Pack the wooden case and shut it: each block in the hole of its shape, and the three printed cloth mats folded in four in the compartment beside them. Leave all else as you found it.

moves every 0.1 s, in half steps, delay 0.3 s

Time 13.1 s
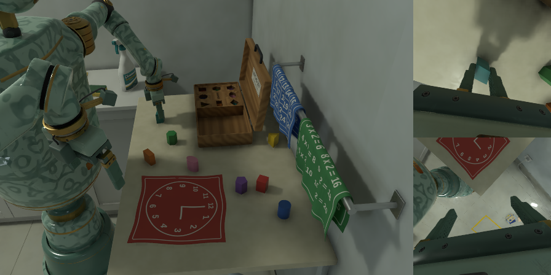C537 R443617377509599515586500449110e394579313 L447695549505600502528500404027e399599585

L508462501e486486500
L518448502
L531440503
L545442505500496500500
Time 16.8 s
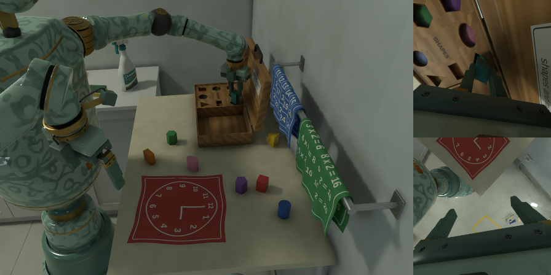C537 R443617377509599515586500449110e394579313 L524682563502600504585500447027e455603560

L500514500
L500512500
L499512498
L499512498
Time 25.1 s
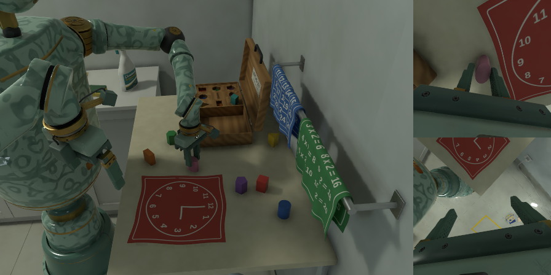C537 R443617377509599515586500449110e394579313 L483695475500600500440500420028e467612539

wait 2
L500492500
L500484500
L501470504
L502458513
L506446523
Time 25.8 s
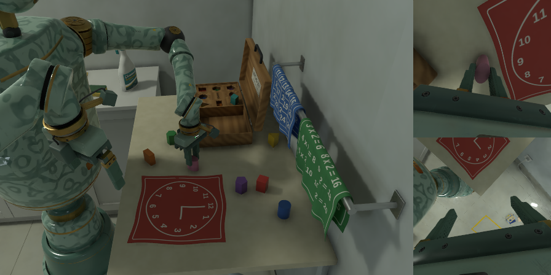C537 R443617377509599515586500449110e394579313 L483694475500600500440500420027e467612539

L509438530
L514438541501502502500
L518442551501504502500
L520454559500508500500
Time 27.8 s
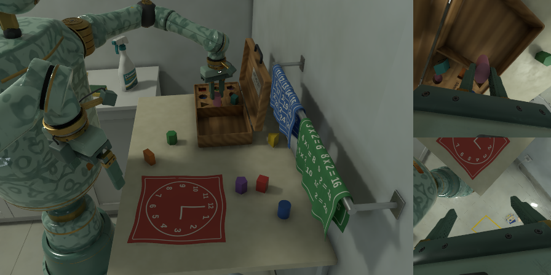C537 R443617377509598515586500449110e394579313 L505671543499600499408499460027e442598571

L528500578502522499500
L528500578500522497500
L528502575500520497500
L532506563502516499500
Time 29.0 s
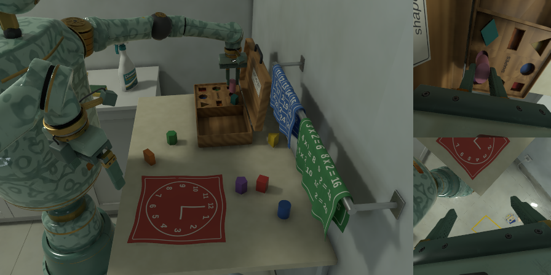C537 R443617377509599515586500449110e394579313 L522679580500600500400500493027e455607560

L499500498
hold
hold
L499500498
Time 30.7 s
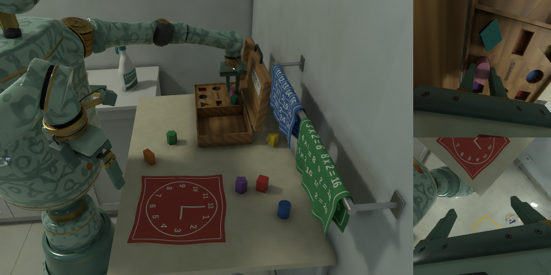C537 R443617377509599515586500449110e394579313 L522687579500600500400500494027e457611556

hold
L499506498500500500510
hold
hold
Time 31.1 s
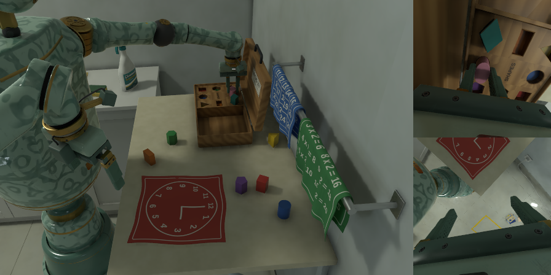C537 R443617377509598515586500449110e394579313 L522687579500600500400500494027e458611555

hold
hold
hold
hold
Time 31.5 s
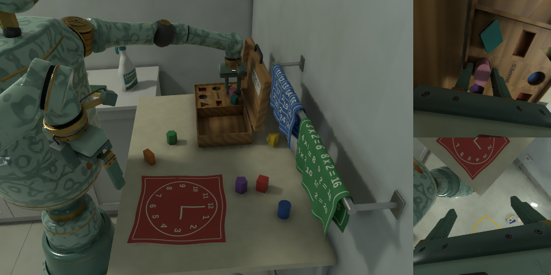C537 R443617377509599515586500449110e394579313 L522688579500600500400500494037e457611555

L500492503
L498484501
L498474497
L497466492
L490458482
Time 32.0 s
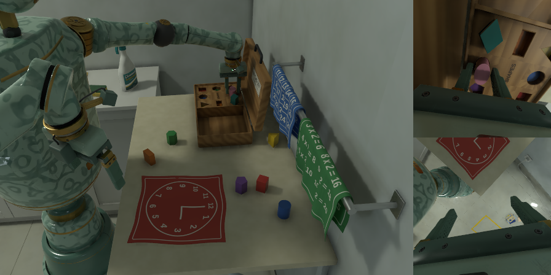C537 R443617377509599515586500449110e394579313 L522687579500600500400500494037e457611555

L483456468
L480460451498496501500
L480470433497492500503
L488482420496490498500
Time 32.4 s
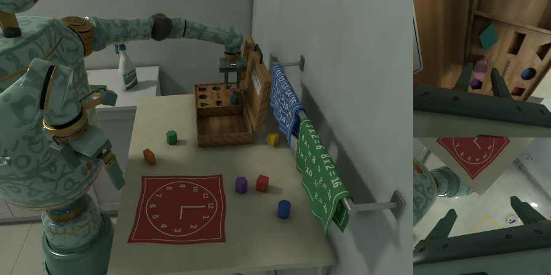C537 R443617377509599515586500449110e394579313 L521680577500600500400500494037e453606561

L493492414493486497505
L498498411492482499500e505492497
L500500410492482499507
L502502408492482496500
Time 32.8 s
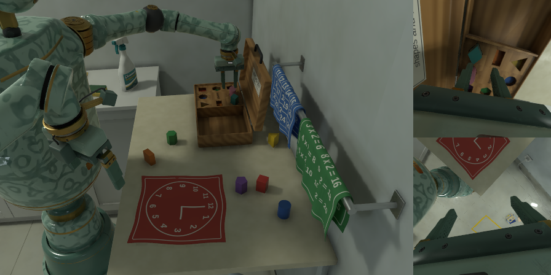C537 R443617377509599515586500449110e394579313 L518674564501600499401501489037e447602567

L503504410492482496500
L503502410492482499500
L503502410492480499504
L503502410492480496500
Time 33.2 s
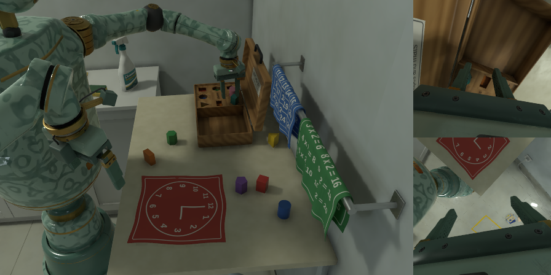C537 R443617377509599515586500449110e394579313 L518674544505600494403503475044e449601566

L501504411492482496500
L501504411492482496500e525500473
L503502410492480496505e529498468
L504500412492482496500e527500469
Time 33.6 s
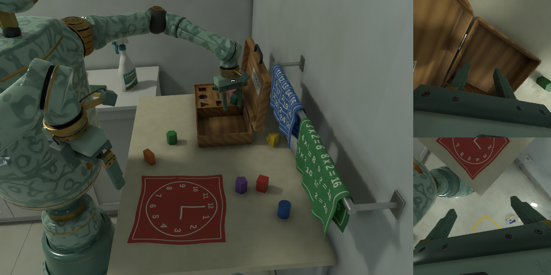C537 R443617377509599515586500449110e394579313 L519675524509599489408504461048e453602562

L502502413493482497500
L502502413493480497500
L504502412492480496504
L501502411492482496500
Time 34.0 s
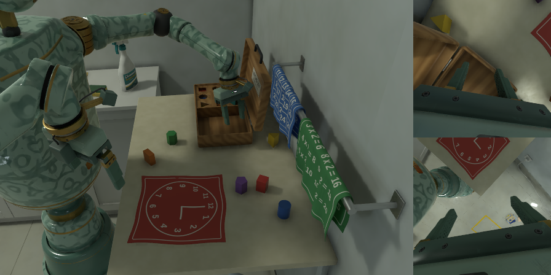C537 R443617377509599515586500449110e394579313 L520675504514598485415504448053e459602555

L501502411492482496500
L502504413492482496500
L502504413492482496504
L503504414495482496500
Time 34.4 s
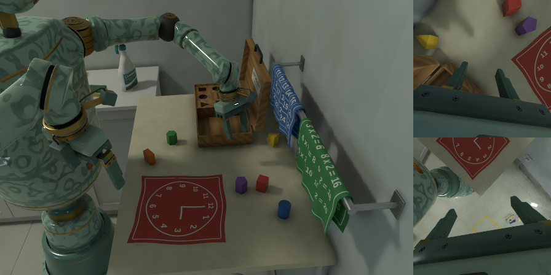C537 R443617377509599515586500449110e394579313 L521676484518597482424503436057e465604546

L503506417495484496500e521502436
L500514424495486496500
L500522434495490496500
L500530451497494500500
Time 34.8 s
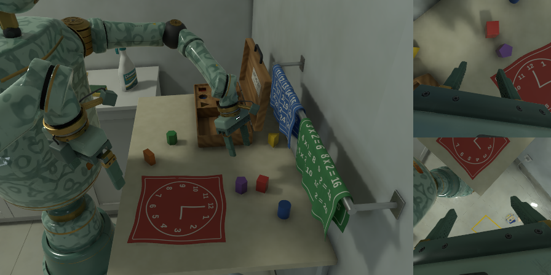C537 R443617377509599515586500449110e394579313 L523677465524595481434501425061e471605533

L501530463
L500524476499500498500
L498514487
L498506494
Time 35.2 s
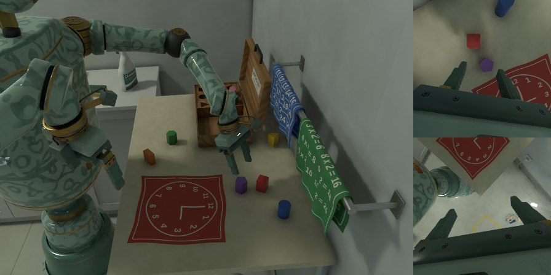C537 R443617377509599515586500449110e394579313 L523682450527594480440500420061e474608521

hold
hold
hold
L498504501
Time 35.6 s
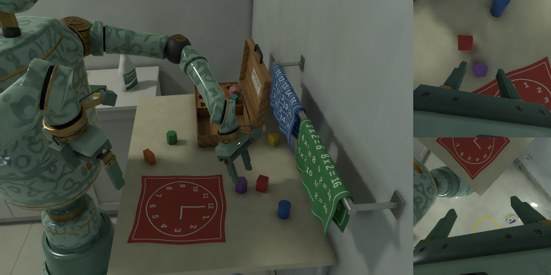C537 R443617377509599515586500449110e394579313 L523686447527594480440500420061e474611517

L500512503
L500520503
L498524504500498500500
L498526504
L501524504
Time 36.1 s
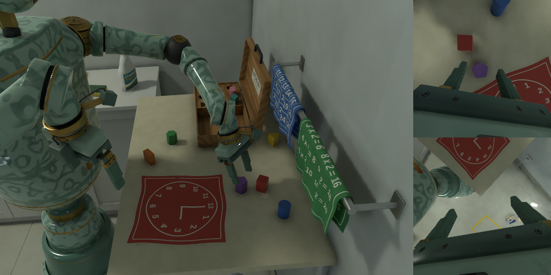C537 R443617377509598515586500449110e394579313 L523687447527594479440500420061e474612517

L500520503
L500514503
hold
hold
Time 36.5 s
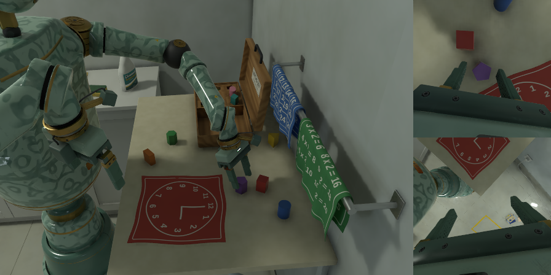C537 R443617377509599515586500449110e394579313 L523693448528594480440500420061e473615516

hold
L500500500500498500494
hold
L497500500500500500494
L497498500
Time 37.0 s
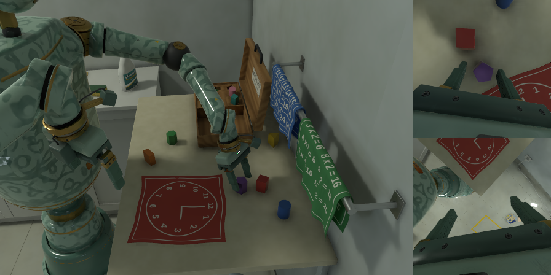C537 R443617377509598515586500449110e394579313 L523695448528594480440500420061e473616516

L498498501500500500494
hold
L500500500500500500494
hold
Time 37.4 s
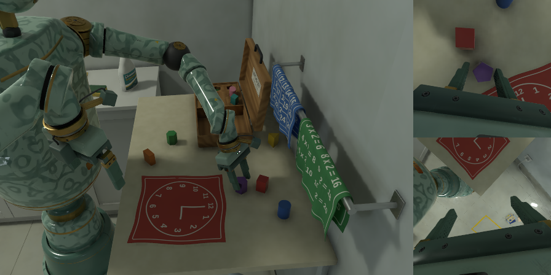C537 R443617377509599515586500449110e394579313 L523695448528594480441500419051e473616515

L500498500500500500494
hold
L500498500500500500494
hold
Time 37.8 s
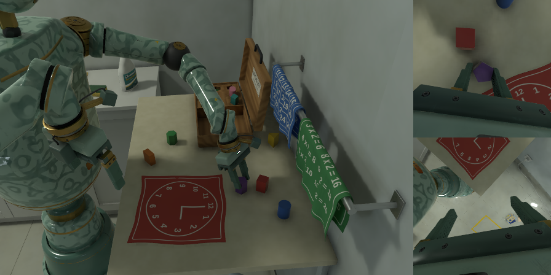C537 R443617377509599515586500449110e394579313 L523695448528594480441500419039e473616515

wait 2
L498492501
L498482501
L500468507
L500456514
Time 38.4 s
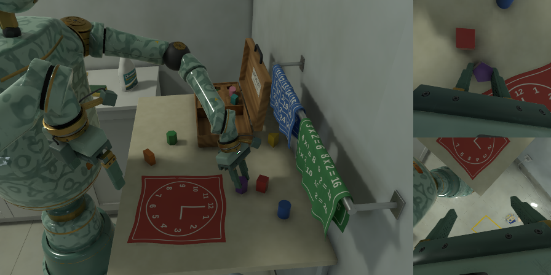C537 R443617377509599515586500449110e394579313 L523695448527594480441500419035e473616515

L498444526
L496436537e501456543
L497436548
L498442560
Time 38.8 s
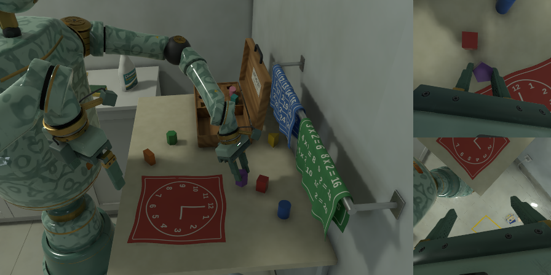C537 R443617377509598515586500449110e394579313 L523687450528594480441500419035e473613519

L495456569500498500500
L495472577500496500500
L497484586501494502500
L496494588501492502500
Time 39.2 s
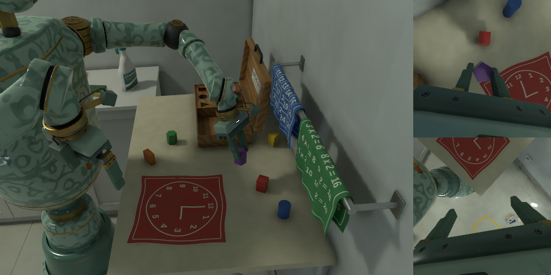C537 R443617377509598515586500449110e394579313 L523674461528594480441500419035e472604530

L496498588500492500500
L496500591500492500500
L496500591500492500500
L496500591500492500500
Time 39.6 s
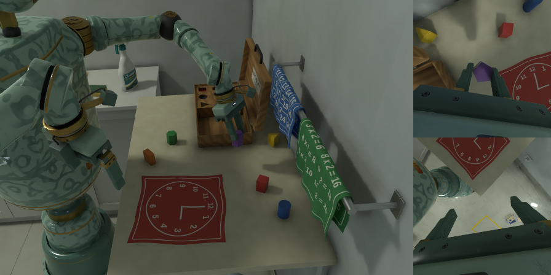C537 R443617377509598515586500449110e394579313 L521671480529594481445500416035e466601545

L494500589500492500500e460492548
L496500588501492502500e461492542
L497498590501492502500e458492542
L496500591500492500500
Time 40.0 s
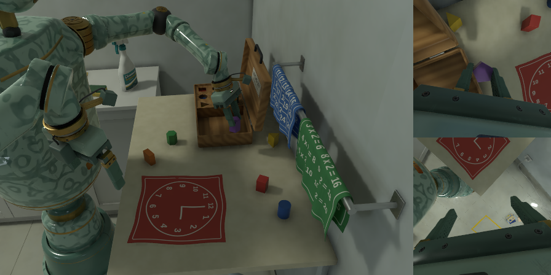C537 R443617377509598515586500449110e394579313 L520671500530594483451500413035e457601558

L496500591500492500500
L496498591500492500500
L496498588500492500500
L496500588502492499500
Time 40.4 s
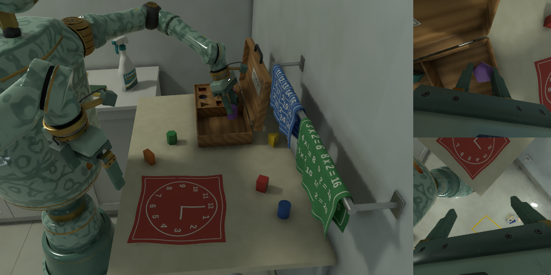C537 R443617377509598515586500449110e394579313 L519671520530594485456500410035e447599567

L494500589502492499500
L494498589500492500500
L496498588500492500500
L496498588500492500500
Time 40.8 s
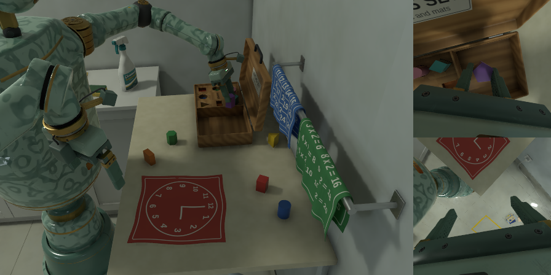C537 R443617377509598515586500449110e394579313 L518671540532594487461500408035e438599574

L496500591502492499500
L496500591502492499500
L497498590500492500500
L494500589500492500500
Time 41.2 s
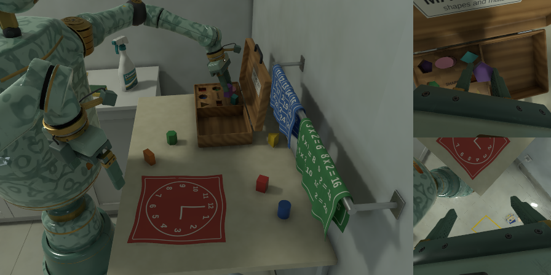C537 R443617377509598515586500449110e394579313 L517671560532594489467500406035e432599577

L498500587500494500500
L503502581502494499500
L511508568502494499500
L521514554e538506481
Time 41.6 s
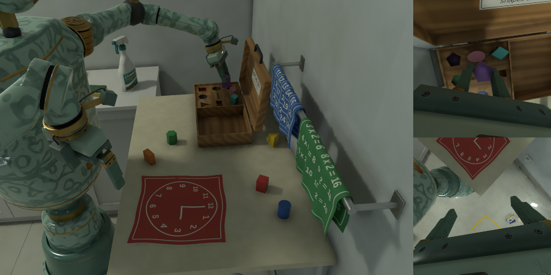C537 R443617377509598515586500449110e394579313 L515671580533594490472500404035e429599579

L525524536500498500500
L527528520
L517532510503498500500
L511530505
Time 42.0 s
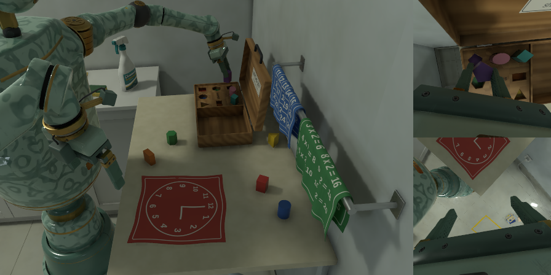C537 R443617377509598515586500449110e394579313 L518673594533594491475500403035e434600576

L504522502
L500514500
hold
hold
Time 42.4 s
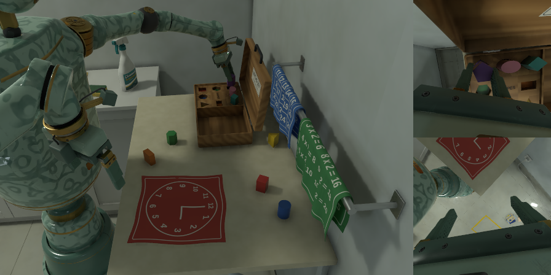C537 R443617377509599515586500449110e394579313 L522680596533594492476501403035e442605571

hold
L500500500
L500502500497500500500
L500504500497502500500
L500506500
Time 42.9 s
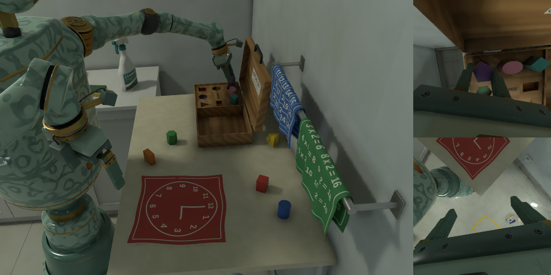C537 R443617377509599515586500449110e394579313 L522681596533594493476501403035e442606570

L500510500
L500512500
L500514500
L500514500
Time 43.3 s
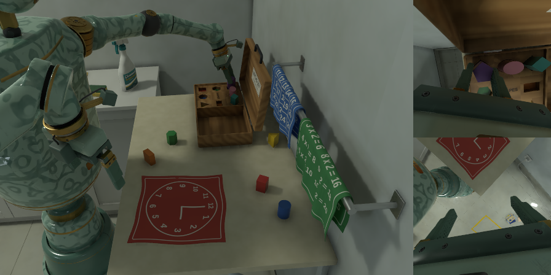C537 R443617377509599515586500449110e394579313 L522683596533594491475500403035e443607569

L500510500
L499506498
L497504500
hold
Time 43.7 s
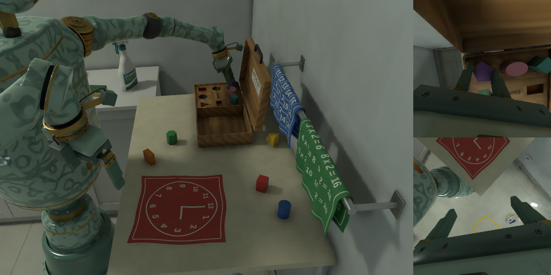C537 R443617377509599515586500449110e394579313 L522686596533594491475500403035e445609568

L500500500
hold
hold
L500500500500500500510
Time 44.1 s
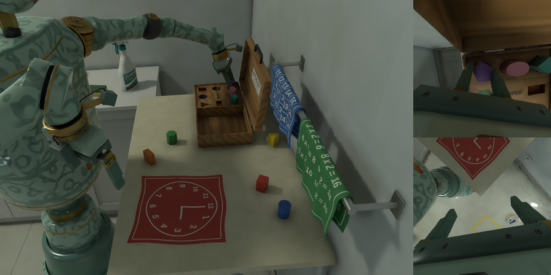C537 R443617377509599515586500449110e394579313 L522687596533594491475500403035e445609568

L500500500500500500508
hold
hold
hold
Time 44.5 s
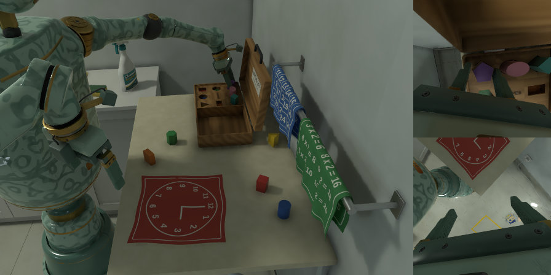C537 R443617377509599515586500449110e394579313 L522687596533594491475500403045e445609568

hold
L498492501
L498484501
L496476498
L490466492
L479460483
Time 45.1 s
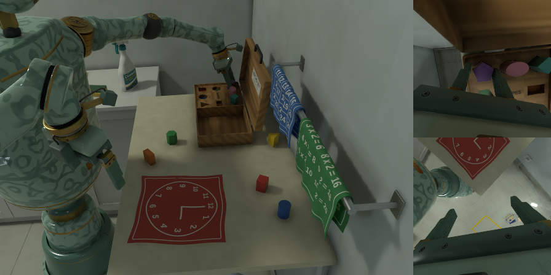C537 R443617377509599515586500449110e394579313 L522686596533594491475500403043e445609568

L467458474500502500500
L454464462501504502500
L447472449502506503503
L446484440502510506500
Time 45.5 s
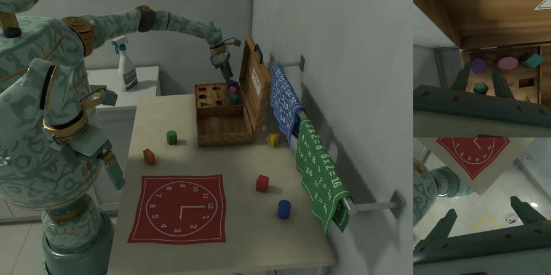C537 R443617377509599515586500449110e394579313 L519679593533594492475500403043e439604573

L448492434503516508500
L449498428504520509500
L448504426504520509504
L448506426505522511500
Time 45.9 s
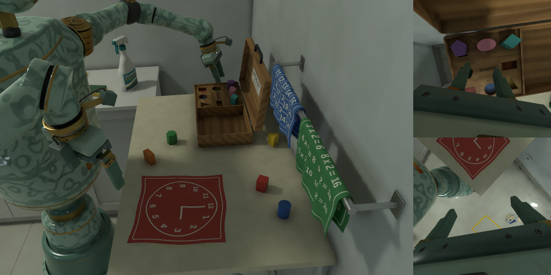C537 R443617377509599515586500449110e394579313 L508674582530595492469501405046e425598580

L450506425507522510500
L450506425507522510500
L449506428505522511504
L451504427504522509500
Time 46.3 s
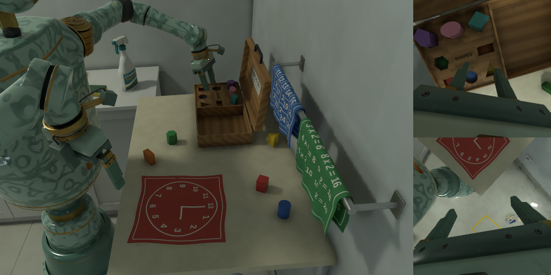C537 R443617377509599515586500449110e394579313 L497674565522597492455503411050e419597582

L451504427504522509500
L449506428505522511500
L451506427507522510504
L451504427507520510500
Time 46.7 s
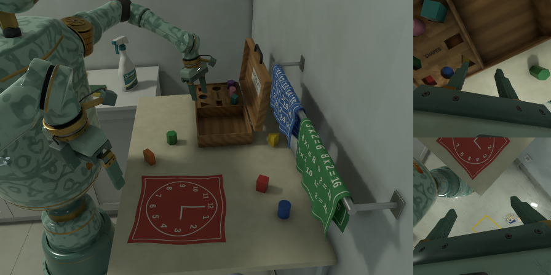C537 R443617377509599515586500449110e394579313 L487675549515599493441503420054e418597582

L449504428507520510500
L452506428504520509500e540506487
L454510432504520509500
L460516440505516507500
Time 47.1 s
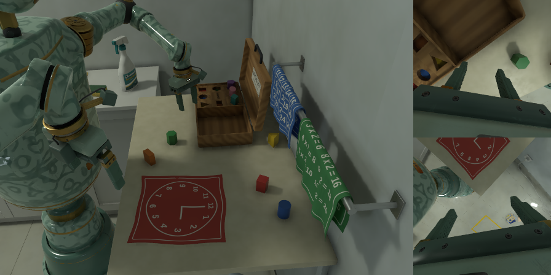C537 R443617377509599515586500449110e394579313 L476676533507600497429503430058e422598581

L463526448503510505503
L470530457
L477530470500502503500
L485524482
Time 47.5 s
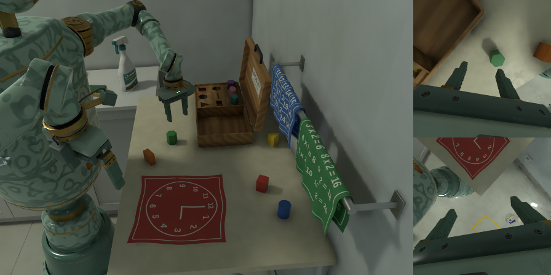C537 R443617377509599515586500449110e394579313 L467680518501600500420501440058e431600578

L491516487
hold
hold
L500500500
